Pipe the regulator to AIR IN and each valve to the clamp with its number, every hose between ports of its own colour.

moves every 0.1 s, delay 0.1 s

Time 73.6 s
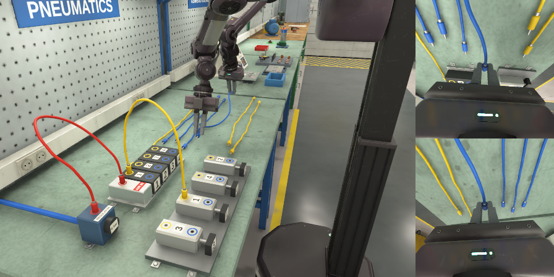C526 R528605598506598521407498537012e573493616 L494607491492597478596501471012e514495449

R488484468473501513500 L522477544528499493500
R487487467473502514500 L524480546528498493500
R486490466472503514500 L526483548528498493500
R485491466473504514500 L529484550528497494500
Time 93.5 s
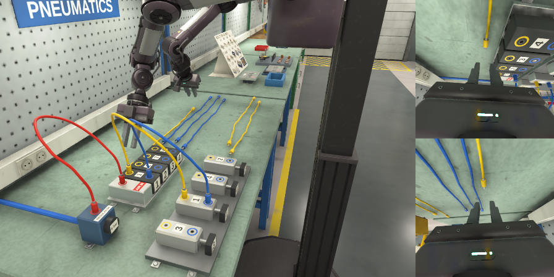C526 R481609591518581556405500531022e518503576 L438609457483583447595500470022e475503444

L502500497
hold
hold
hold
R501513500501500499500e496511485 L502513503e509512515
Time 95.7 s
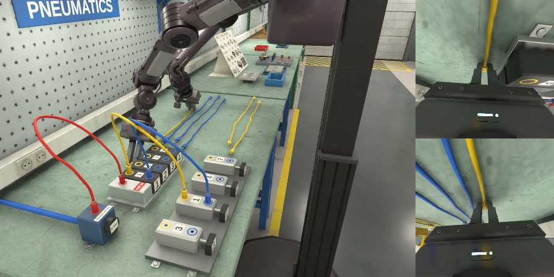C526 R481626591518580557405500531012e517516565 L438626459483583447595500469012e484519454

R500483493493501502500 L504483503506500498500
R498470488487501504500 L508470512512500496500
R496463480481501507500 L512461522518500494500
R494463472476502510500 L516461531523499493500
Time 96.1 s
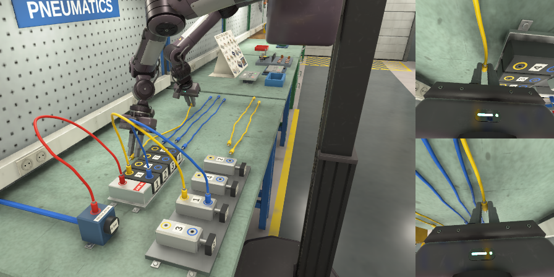C526 R479615586513591540405500532013e522503580 L440615465487592462595500469012e474505439

R492469467472503512500 L521467538526499492500
R490476465471503512500 L524474542527499492500e498495457
R488481463471503512500 L525479545527498493500e502505463
R487485461471505513500 L528484546527497493500
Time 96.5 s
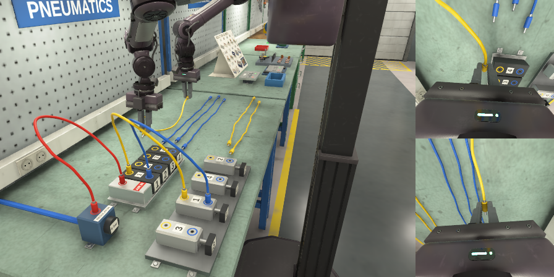C526 R475604571497600499407498536012e536496596 L450603483497600500596502471012e473500420

R486487459471506513500 L533485549527496493500
R486488458472506513500 L538486550527495494500
R486489459473507513500 L543487550528494494500
R486490462474509513500 L549489546528491495500
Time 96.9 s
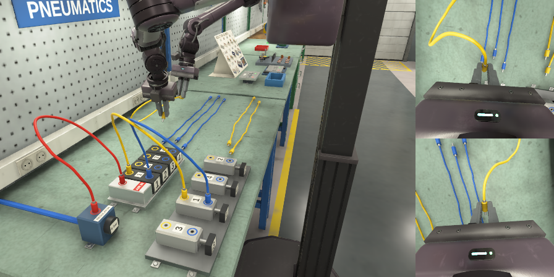C526 R469599553477589460411498546012e548501602 L466597506505591540598504480012e476507409

R486491467476511512500 L553491540527489495500
R487494477481512511500 L554493529524487495500
R489497488486513509500 L552496516521486495500
R493499496491510507500 L541498505516488497500
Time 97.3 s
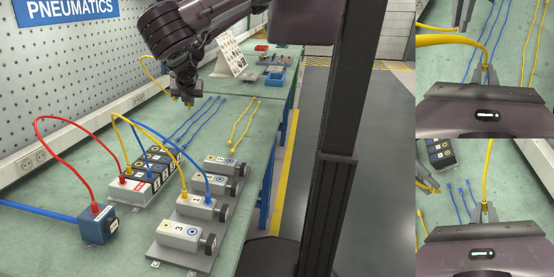C526 R463596543456569442421501561012e556508603 L488594520499571570600501500012e485519398

R497500501495507504500 L527500498510492498500
R498500501498504502500 L514501498505496499500
hold
L501500499
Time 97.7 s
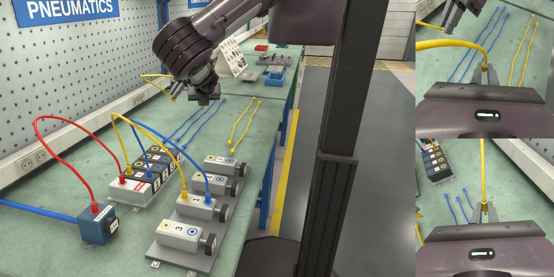C526 R462596544449564442425501566012e559510603 L495594519494564577600499508012e490524394

hold
R502499499
hold
L502499499
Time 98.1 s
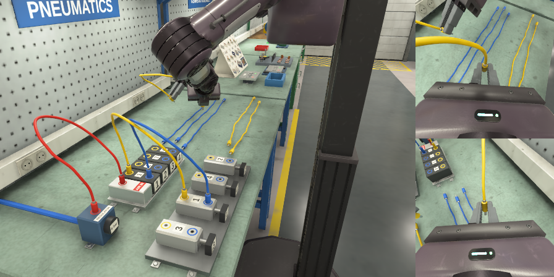C526 R462596544449564442425501566012e559510603 L495594519495564577600499508012e490524394

R502499499 L502499499
R502499499
hold
hold
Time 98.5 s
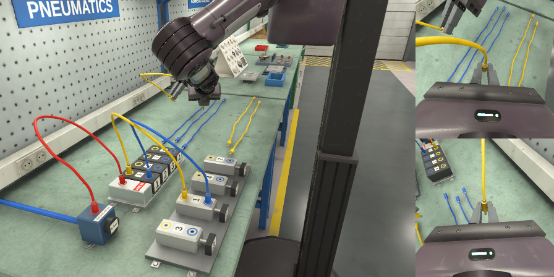C526 R462596544449564442425501566012e559510603 L496594519495564576600499508012e490524394

hold
hold
R503500502503500499500 L495501492497501500500
R505502508506500498500 L488504484492503501500
R508504515510499496500 L478508474485505502500
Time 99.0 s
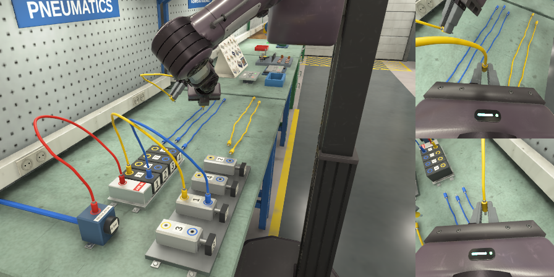C526 R463597545450566444425499566012e559509604 L494594517496567574600499507012e489521393

R510507522514498494500 L469511464479507503500
R511509530518496493500 L460512459475508504500
R512511535519493493500 L455513458473509505500
R512512536518492493500 L454515459471508506500e479479531
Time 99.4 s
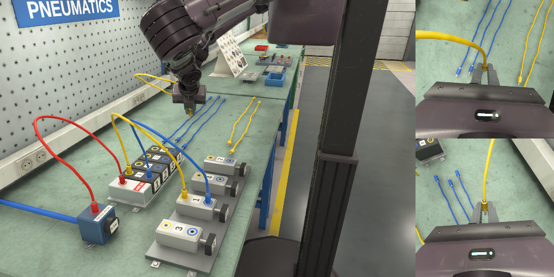C526 R467600556459581459422491562012e558504604 L479599502499587550600505495012e482512397

R513513534516491492500 L456515460471507507500e480482538
R515510534515490490500 L455510458471507508500
R517505533516490488500e480488495 L455505455472507508500
R517499530516491488500 L458500455472507507500
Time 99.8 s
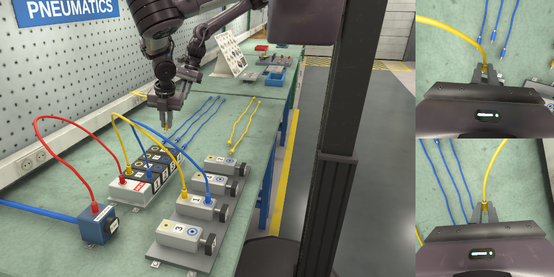C526 R472606572475594476412489547012e552500603 L459605483493599509598509481012e475505411

R516499528515492488500 L463498455471506506500e491487545
R515508526512493489500 L470503460470504505500e494489559
R512519523509495490500 L474511467470502504500e502500569
R509533518506496493500 L479525476476501503500e511521566
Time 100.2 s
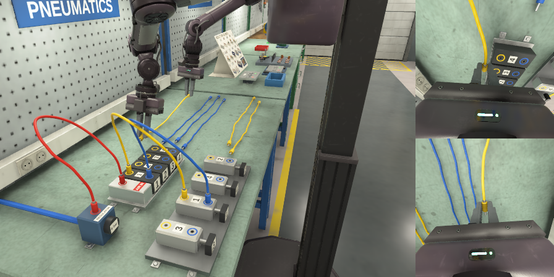C526 R479608585493600494406496535012e544499600 L444607465485593467595505470012e473501433

R506542513505497496500 L486536484483501502500e521537553
R505535506503499498500 L493533490491501501500e521537535
R502521500 L498522494496501501500
R502509499501500500500 L501511496
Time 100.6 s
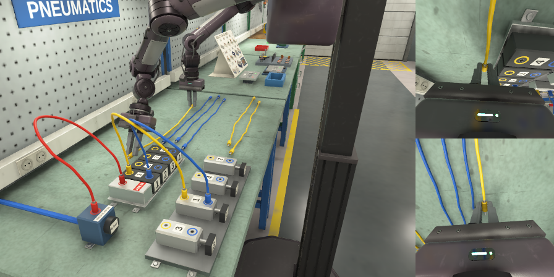C526 R481624590500600499405500531012e538506595 L438620459484584447595499469012e480514449

hold
hold
hold
R501499499
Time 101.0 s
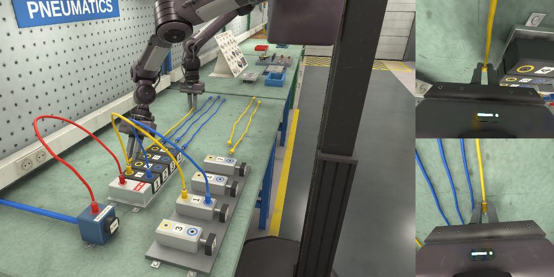C526 R481626590500600500405500531012e538507594 L438622459483583447595500469012e480515450

hold
L501499497
hold
L501499497
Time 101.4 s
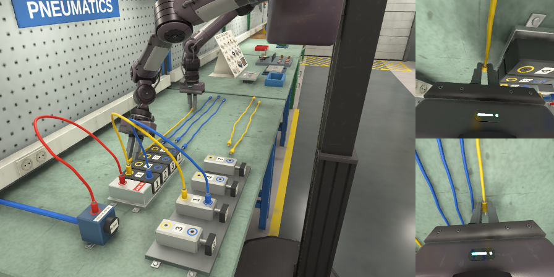C526 R481626590500600500405500531012e538507594 L438622459483583447595499469012e480515450

hold
hold
R501499499500500500510
hold
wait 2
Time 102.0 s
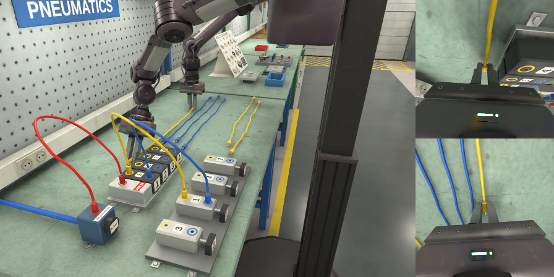C526 R481626590500600499405500531012e538507594 L438622459483583447595500469012e480515450

hold
hold
R501497499501500500500
R501491499505500498500
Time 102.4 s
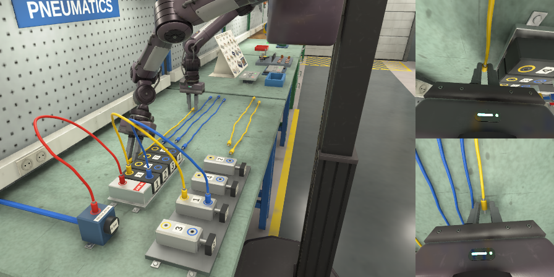C526 R481625590500600500405500531022e538507594 L438622459483583447595500469012e480515450

R501484499510500496500
R500474498518500494500
R501468498525500492500
R501470499528500490500
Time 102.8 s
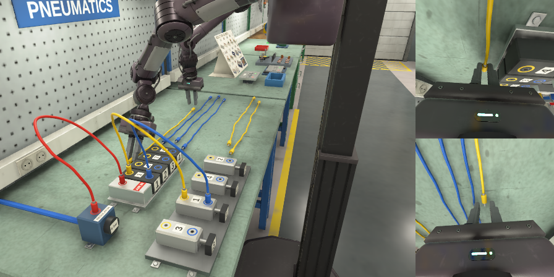C526 R481616590508596525405500531022e531502590 L438622459483583447595500469012e480515450

R500477499528500490500
R500485499522500493500
R501492499514500495500
R502497500507500497500
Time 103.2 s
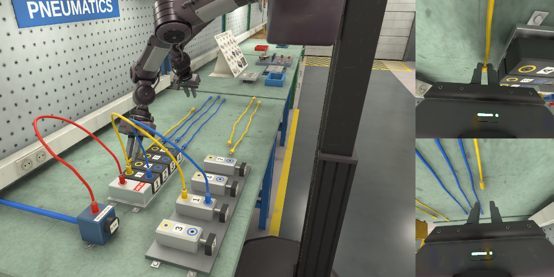C526 R480609590518582554405500531022e519504576 L438622458483583447595499469012e480515450

R502499499
hold
hold
R501499499
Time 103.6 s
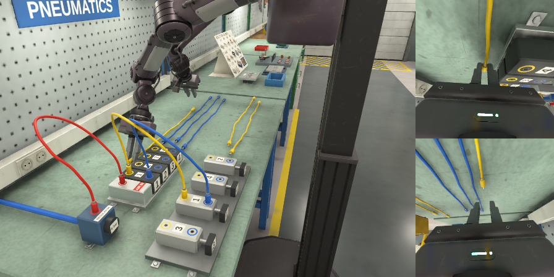C526 R481609590519581556405500531022e518505575 L438622459483583447595500469012e480515450

hold
hold
R501499500
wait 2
R501499499
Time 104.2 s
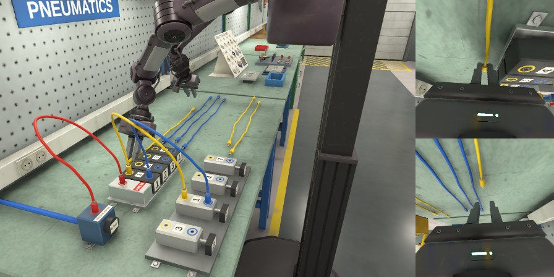C526 R480609591519581556405500531022e518505575 L438622459483583447595500469012e480515450

hold
R502507498
R503521498
R504530498501499500500
R502533498
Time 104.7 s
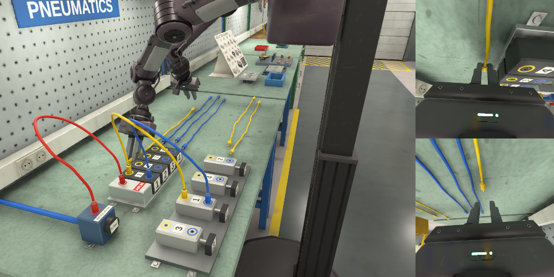C526 R481615590519581556405500531022e518511571 L438622459483583447595500469012e480515450

R501528499
R502518499
R502509499
hold
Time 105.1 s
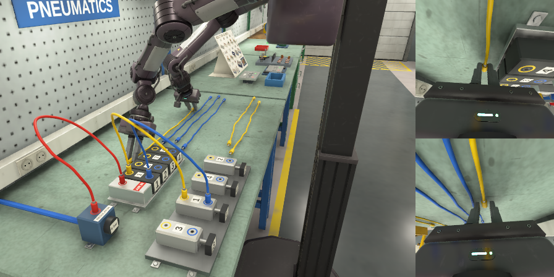C526 R481626590518580557405500530022e518517565 L438622459483583447595500469012e480515450

hold
hold
R501500499499500501478
hold
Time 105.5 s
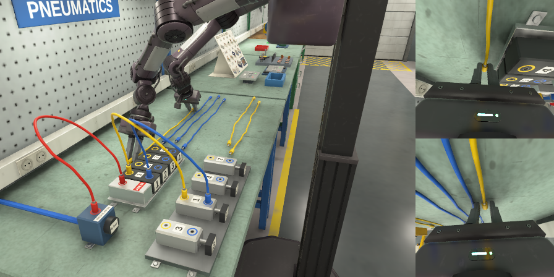C526 R481626590518580557405500530022e518517566 L438622458483583447595500469012e480515450

hold
R501500499500500500500
hold
hold
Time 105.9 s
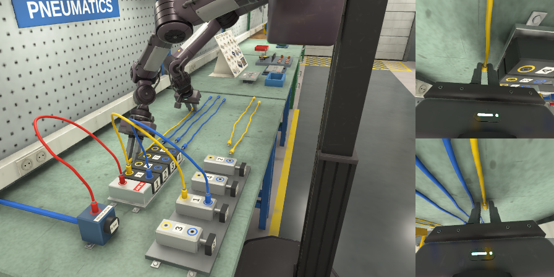C526 R481626590518580557405500530013e518517565 L438622459483583447595500469012e480515450

hold
hold
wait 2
R500492498497500501500 L502491502503500499500
R499482494493500503500 L504481506506500498500
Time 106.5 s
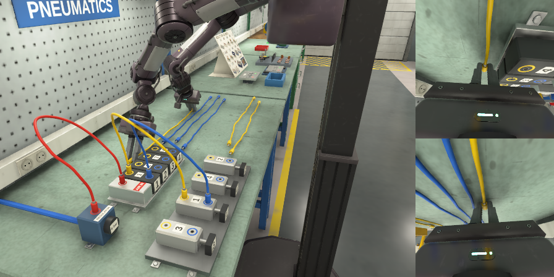C526 R481625589518582555405500530012e518516567 L438621459483584448595500469012e479513448

R498468488486501505500 L508469514513500496500
R497460481479501508500 L514462522520500494500
R494461475474501511500 L518463531525500493500
R492468471472501512500 L523470537527500492500
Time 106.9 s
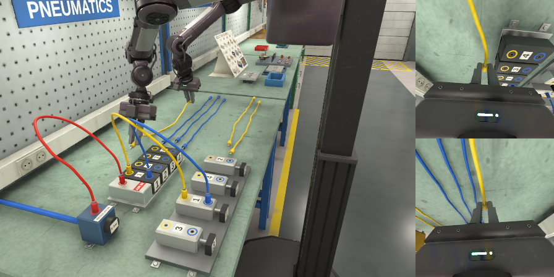C526 R479611582508595529405498531012e528501588 L443606469490596473595501468012e472499429

R490475471471502512500 L526477541527499493500
R488480471470503512500 L527483544527499493500
R486483470470504513500 L530487545527499493500
R485485468471504514500 L535489546528498494500
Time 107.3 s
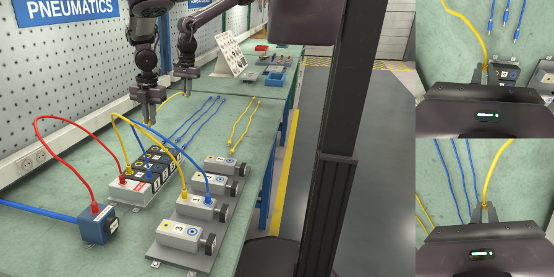C526 R474601569490598486407496537012e544498600 L454598488500599513596504471012e473499413

R484486468471506514500 L541490546528496494500
R483485470472508513500 L547491545528494494500
R482486475474510512500 L554494541528491494500
R480489481476511511500 L559496533527489493500
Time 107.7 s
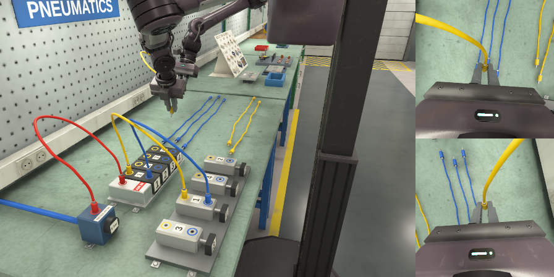C526 R466595557469581451413497549012e554503604 L474594508504585552598506482012e479508401

R481493491480513509500 L558498519525487492500
R483495500485514506500 L554501506521486491500
R488497505491511504500 L541502497515488493500
R493499505496507502500 L525502494509492495500
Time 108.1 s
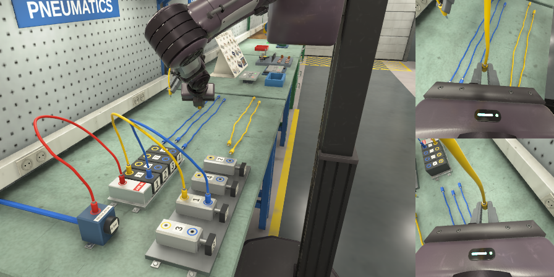C526 R458593556452564441423502564012e559509603 L496594513500565576600498502012e490520389

R496500503498504501500 L512501495
L504501498501499499500
R500500500
hold
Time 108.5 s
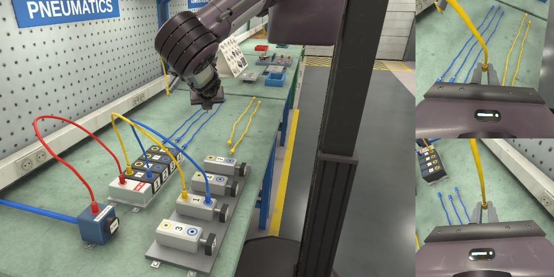C526 R457593557449563441426503567012e559510603 L499594512499562578600495506012e493521388

hold
hold
L502499499
R501499498 L502500500
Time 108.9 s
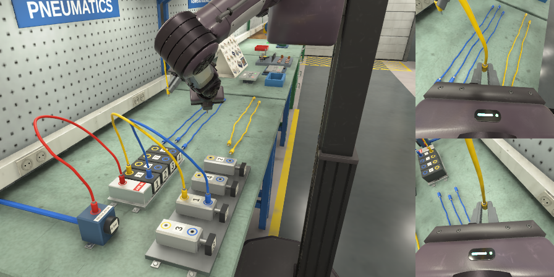C526 R457593557449563441426503567012e559510603 L499594512499562578600495505012e493521388

hold
hold
hold
L501499499
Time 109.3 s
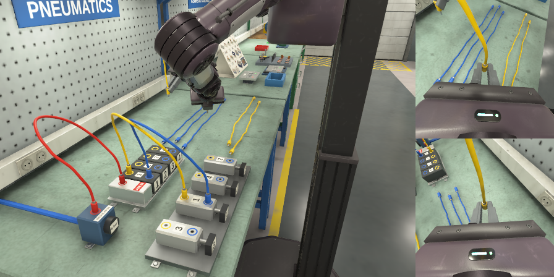C526 R457593557449563441426503567012e559510603 L499594512499562578600495505012e493521388

hold
hold
B499500503
B496498512
B491496525
